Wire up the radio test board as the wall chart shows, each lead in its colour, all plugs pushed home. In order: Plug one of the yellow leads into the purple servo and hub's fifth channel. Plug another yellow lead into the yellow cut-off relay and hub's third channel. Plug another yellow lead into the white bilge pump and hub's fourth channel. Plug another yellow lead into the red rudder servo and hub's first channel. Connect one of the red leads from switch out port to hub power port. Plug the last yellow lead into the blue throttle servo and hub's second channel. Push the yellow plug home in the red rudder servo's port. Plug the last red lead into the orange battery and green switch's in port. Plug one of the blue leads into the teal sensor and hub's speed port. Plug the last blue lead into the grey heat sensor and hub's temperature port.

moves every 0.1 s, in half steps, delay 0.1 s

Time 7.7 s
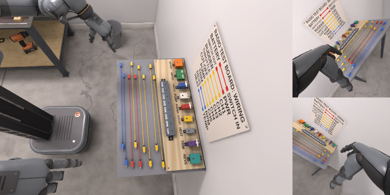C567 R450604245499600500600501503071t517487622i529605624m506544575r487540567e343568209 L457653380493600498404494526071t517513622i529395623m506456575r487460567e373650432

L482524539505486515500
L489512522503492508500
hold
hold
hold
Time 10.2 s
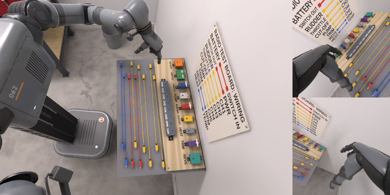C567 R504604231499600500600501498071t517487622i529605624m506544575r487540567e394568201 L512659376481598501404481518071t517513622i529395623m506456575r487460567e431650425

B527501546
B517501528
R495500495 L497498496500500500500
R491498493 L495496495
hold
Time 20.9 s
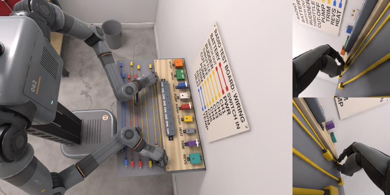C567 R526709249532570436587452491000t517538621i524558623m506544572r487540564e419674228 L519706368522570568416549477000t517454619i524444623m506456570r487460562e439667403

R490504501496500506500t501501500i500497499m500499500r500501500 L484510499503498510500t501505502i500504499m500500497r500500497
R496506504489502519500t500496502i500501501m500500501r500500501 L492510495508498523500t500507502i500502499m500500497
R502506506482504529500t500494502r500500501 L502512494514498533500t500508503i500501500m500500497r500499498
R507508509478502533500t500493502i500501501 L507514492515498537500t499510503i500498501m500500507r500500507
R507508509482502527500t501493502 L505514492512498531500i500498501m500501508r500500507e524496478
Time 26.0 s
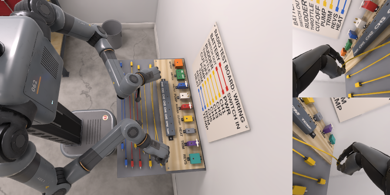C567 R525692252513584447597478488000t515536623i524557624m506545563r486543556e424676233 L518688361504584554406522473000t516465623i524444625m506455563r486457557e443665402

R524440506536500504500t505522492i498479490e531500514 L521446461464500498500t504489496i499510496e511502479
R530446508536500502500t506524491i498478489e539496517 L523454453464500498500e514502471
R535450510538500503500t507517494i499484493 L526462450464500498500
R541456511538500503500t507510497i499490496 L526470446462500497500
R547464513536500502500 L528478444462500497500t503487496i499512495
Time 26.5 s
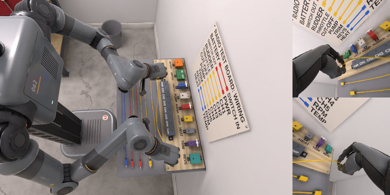C567 R532679255510596475597485482000t513537623i524556624m506545563r486543556e432676237 L524676350506596526407515467000t517465623i524443625m506455563r486457557e446665396

R553474518536500504500 L530486444464500498500t503488497i499510496
R555482520536500504500 L530492442464498498500t503487496i499511496
R557492520536500502500t505515496i499487495 L528498440462500495500t504484495i499514495
R557500518536500502500t505517494i499484493 L528506440462500495500t504482494i499517493
R555510520536498502500t505520493i499482492 L528514444464500498500t504480492i499519491e496508478
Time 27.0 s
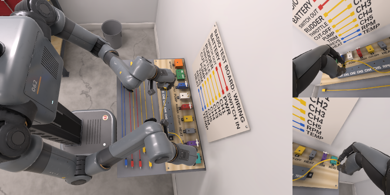C567 R548673262506599513598497478000t515536624i524557624m506545563r486543556e447672247 L533673331509599489407504463000t517465623i524443625m506455563r486457557e448668384

R553520520536498500500t505522491i498479490 L526524444464500498500t504478491i498522489e498504494
R549534517538500501500t506524490i498477488 L526534448462500495500t505476490i498524488e494504506
R543544513538500503500t507525490i498476488 L523542451462500495500e484510501
R533552510536500502500 L519554459462500497500e476516502
R526558506534502502500t509524490 L514562469462500497500t507476490e475512516
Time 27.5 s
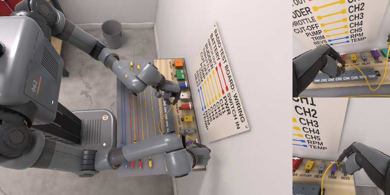C567 R561681268503589546598508480000t512538623i524556624m506545563r486543556e453670252 L540681316511589456407493464000t515464623i524444625m506455563r486457557e445670382

R516554503530502502500e495502492 L507558482468500498500e475512520
R508542501524500502500e492500477 L502546494476500498500
R500526496e491502481 L500532500486500497500
R498514496504500498500t510521492i498480490 L500516500t507479491i498520490
Rt510513496i499487495 L498508502t507487496i499513495r500500499
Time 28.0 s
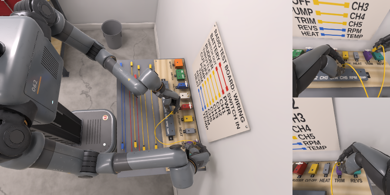C567 R563691269502578563597513481000t512538623i524556624m506545563r486543556e451670249 L542693312512578438407487466000t515464623i524444625m506455563r486457557e440672385

R500502502t509510497i499490496 L500502502t507490497i499510496
hold
Lt504489497
Rt504512496
hold
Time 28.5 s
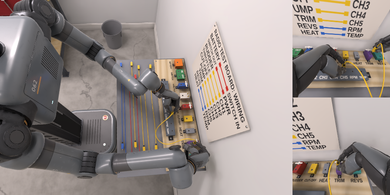C567 R563692269502577563597513481000t516536623i524557625m506545563r486543556e451671249 L542693312512578438407487466000t518465623i524443625m506455563r486457556e440673385

hold
R500500500
hold
R500502500 L500502498
R498506504 L498508496502500500500
R497510508498500502500 L496512494504500500500
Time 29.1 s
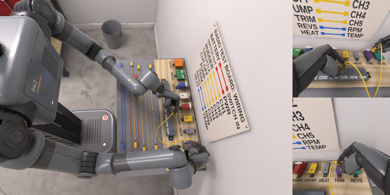C567 R563692269502577563597513481000t516536623i524557625m506545563r486543556e451671249 L542693312512578438407487466000t518465623i524443625m506455563r486457556e440673385

R500512506 L498514494
R500512502498500500500 L500514496502500502500
R500512500498500500500t503512497 L500512498t502488496r500500501
R502512500 L500510498
R502512502500500502500 L502512498500500502500
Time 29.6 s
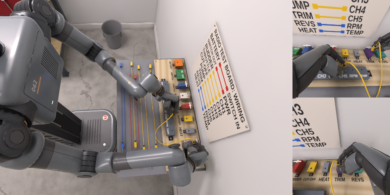C567 R563695270501579562597513481000t516535624i524557624m506545563r486543556e451671250 L541697311511579440407487466000t517465623i524443625m506455563r486457556e440673384

R502514502500500504500t503514496i499488495 L504514500500500504500
R506518502t503516495i499485494 L506518500t503486495i499513495
R506520500500500504500t503519493i498483492 L506520500502498504500t503483494i499515494
R504522500t504521492i499481491 L504522502t502481493i498518492
R504516500t505524491i498479490 L502522502502500504500t502479492i498520491
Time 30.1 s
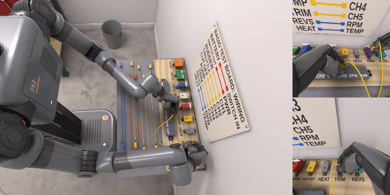C567 R564697270500578562597515481000t515536624i524556624m506545563r486543556e452670250 L542698310510579440407486465000t518465623i524443625m506455563r486457557e441672382

R502518500t506526489i498477489 L500524504t502476490i498522489
R500518500498500504500 L500526504t503476490i498523489
R502520500i498478489 L502526504
R506520498 L504524504
R508520501500500502500 L508524503
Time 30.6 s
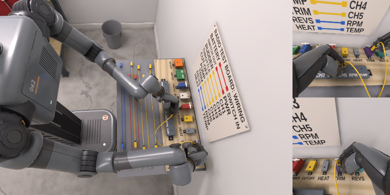C567 R563698270500579562597515481000t513537623i524555624m506545563r486543556e452670250 L542699310510579439407485466000t516464623i524444624m506455563r486457557e441672383

R510520503 L512518501
R508520505 L510520499
R506522504 L506520498
R504522502
L504520500
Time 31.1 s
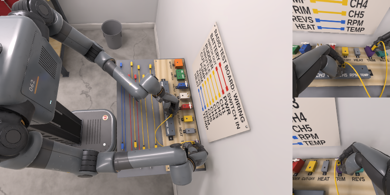C567 R564698270500579562597515481000t513536623i524555624m506545563r486543556e453670250 L542700310510579439407485466000t515465623i524445624m506455563r486457557e441672382

hold
Rt509525490
R504514500
hold
L504518500
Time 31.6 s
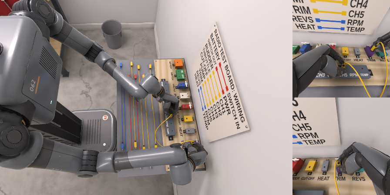C567 R563699271499579562597516481000t513536623i524555624m506545563r486543556e452670250 L542700310510579439407485466000t515465623i524445624m506455563r486457557e441672382

R500508498500500498500 L500510502502500498500
R496504498500500494500t507520493i499483492 L498502502502500494500t505481493i499516493
R498502498t502507499i499494498 L498502502t502494498i500506498
R498502498t500499500i500500499 L498502502t500501500i500500499
Rt500499500i500501500 Lt500501500i500499500
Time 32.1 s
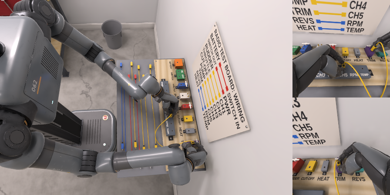C567 R563698270501579562597513481000t513535623i524557624m506545563r486543556e451671250 L541699311512579440407488466000t515466623i524443625m506455563r486457557e440673383

Rt500498500i500501500 Lt500502500i500499500
Rt500498500i500501500 Lt500502500i500499500
Rt501493500i501505500m500500502r500499502 Lt500505500i500495500m500500502r500501501
Rt503494500i501507500m500499505r500499505 Lt501505501i501494500m500501506r500501505
Rt503496500m500500506r500499505 Lt501503501m500500506r500501505
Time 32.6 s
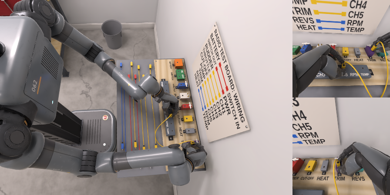C567 R563699270501579562597513481008t514529623i525563624m506545565r487542558e450671250 L541700311512579440407488466008t516471623i525438625m506456566r487458558e439673383

Ri500502500m500500506r500499505 Lm500500506r500501505
R500500500t502500500m500500506r500499505 Lt501500500m500500505r500501505
Rm500499505r500499505 Lm500500504r500501504
Lm500500503r500501503
hold
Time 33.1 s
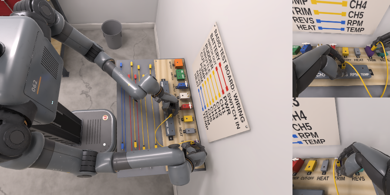C567 R563699270501579562597513481010t517528623i525565624m506544574r487540566e450671250 L541700311512579440407488466010t517472624i525435625m506456574r487460566e439673383

hold
R500494494i500501500 L499490510t500498500i500502500
R501486486t501507499i500495499m500500499r500500499 L499480520t501492498i500507498m500500499r500500499
R500474478t500502500i500500501m500500501r500500501 L496466530t500497499i500502499m500501500r500500501
R498464474t500504499i500497499m500500501r500499500 L493454538t500501500i500499500m500500501e500492532
R496454476492500499500t501513496i499488496m500500498r500500498 L491446545508500501500i500497501m500500501r500500501e508486537
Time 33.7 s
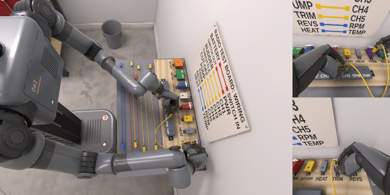C567 R563695267501579562597513481006t517532623i525563625m506544575r487540567e451670248 L541694315512579440407488466003t517467623i525439624m506456575r487460567e439673388

R491448479480500499500t500498500i500500501m500501500r500501500 L489444549520502503500
R483446485472500498500i500504502m500500501r500500501 L486446553528502504500
R474450492466500500500t499492502 L484450555534502504500
R466456498464498500500 L480460559538504505500
R458462503464498500500 L478466561538504505500
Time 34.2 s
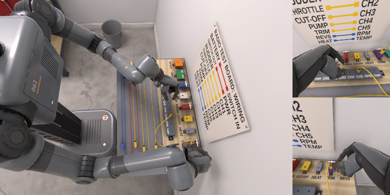C567 R559682262502591542597507479006t517531623i525563625m506544575r487540567e451669244 L537681330509591459407493464007t517470623i525437625m506456575r487460567e444667396

R451474507462498499500 L478476565538502507500
R447484512462498501500 L475482566538502507500
R445494516464498502500 L475490566538504505500
R445502516464498500500 L475498566540504505500e503476540
R445512516464498500500 L473504566540502507500
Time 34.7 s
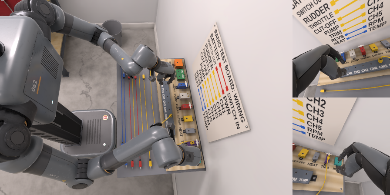C567 R546677263502600509598500480007t517530623i525563625m506544575r487540567e444672240 L530676348505599491406501466007t517470623i525437625m506456575r487460567e445662405

R447518518462498501500 L474508564538502507500
R451524517462500501500 L476514562536502504500
R453530517464500500500 L476520564536502504500
R455534517464498500500 L476524562538502505500
R457538517464498502500 L476528560538504505500
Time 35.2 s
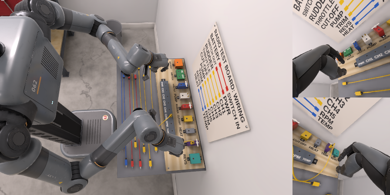C567 R532682266503597475598492482007t517530623i525563625m506544575r487540567e438674237 L523679367501597525405509469007t517470623i525437625m506456575r487460567e442657414

R463542515464500502500 L476536556538502507500
R467548516464500500500 L476542554536502506500e488484525
R471552514462498499500 L481550549536502504500
R477554510462498501500 L483556543538502505500
R485546509464500502500e514496505 L486554527538502505500
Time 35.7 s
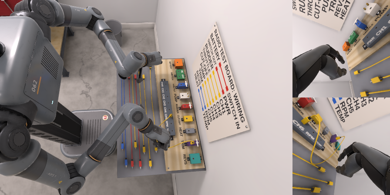C567 R523694269504582443598487488007t517530623i525563625m506544575r487540567e436674237 L517690383497582557404514475007t517470623i525437625m506456575r487460567e438655420

R493538508466500500500 L493546514536502504500
R500524506470498500500 L498530502530504504500
R500516504476498500500 L500518496524502504500
hold
R498502500496500500500 L498502500504500500500
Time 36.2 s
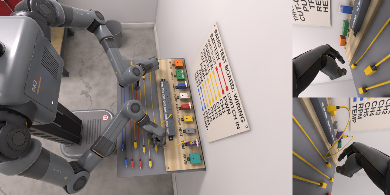C567 R521701270505563423598484493007t517530623i525563625m506544575r487540567e440673239 L516698386496564577403516481007t517470623i525437625m506456575r487460567e442656415

R498500500 L500500502
hold
hold
hold
R496514504502498500500 L498516500500508500500
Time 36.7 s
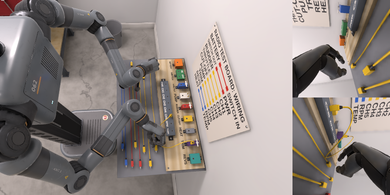C567 R521701270505563422598484493007t517530623i525563625m506544575r487540567e440673239 L516699386496563577403516481007t517470623i525437625m506456575r487460567e442656416

R489528507 L498530500500514500500
R492532505500498500500 L498534502500512500500
R498528504 L500530502
R500524500 L500526500
R500518500 L500518498
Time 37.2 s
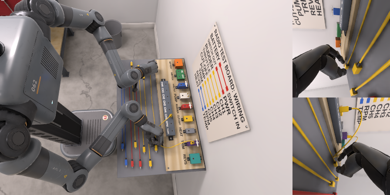C567 R520708271506563423599484494007t517530623i525563625m506544575r487540567e438674240 L516706386501563578402516489007t517470623i525437625m506456575r487460567e440657416

R500512500 L500512498
R500508500 L500508500
hold
Li500500501
Rt500502501i500497500 Lt500498500i500501500
Rt500504501i499495500 Lt500496500i500504500
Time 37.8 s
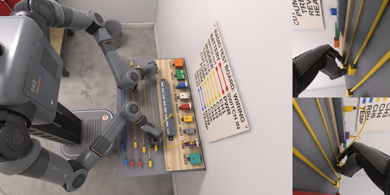C567 R520710271506563423599484495007t516530623i525563625m506544575r487540567e437675240 L516707386502563578402517489007t517470623i525437625m506456575r487460567e439658416

Rt500505500i499494500 Li500505500
Rt500506500i499493500 Lt500496500
Rt500506499i499492499 Lt500497500i500506499
Rt501505498i500493497m500500499 Lt499497500i499507499
Rt502514495i498484493m500500497r500500498 Lt500501500
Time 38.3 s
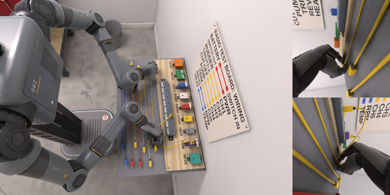C567 R520709271506563423598483495000t516535624i524559626m506544575r487540567e438675240 L516707386502563578402517489001t517465623i525439626m506456575r487460567e440658416

Rt504523491i498476488r500500497 Lt501493498i499511496m500500499r500500498
Rt504525490i498474487m500500497r500500497 Lt502483493i498519491m500500497r500500497
Rt506524490i498474487m500500497r500500497 Lt503475490i498526487r500500497
Ri498474487m500500497r500500497 Lm500500497r500500497
Rm500500497r500500497 Lt506478491m500500497r500500497
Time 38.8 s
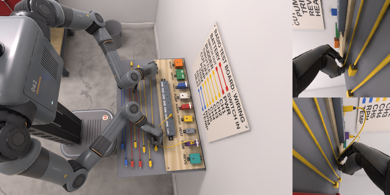C567 R520709271506563423598483495000t513538622i524557625m506544571r487540563e437675240 L517707386502563578402517489000t514462622i524442625m506456572r487460564e440658416

Rm500500497r500500497 Lm500500497r500500497
Lt508480492m500500497r500500497
Rt509523491m500500497r500501497
Lt509480491m500500497r500499497
Rm500500497
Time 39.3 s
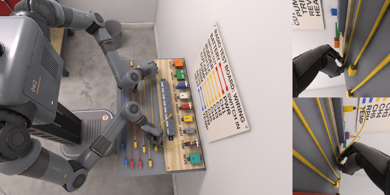C567 R520709271506563423598483494000t513538623i524557625m506544566r487541558e437675240 L517707386502563578402517489000t513461622i524442625m506456568r487460560e440658416

Rt509523490m500501498r500501499 Lm500500497r500499498
hold
hold
Lm500499498r500499499
R500500500502500500500 L496504502498500502500
R500488500510500501500t510523490r500501499 L496492502490498501500e497490512
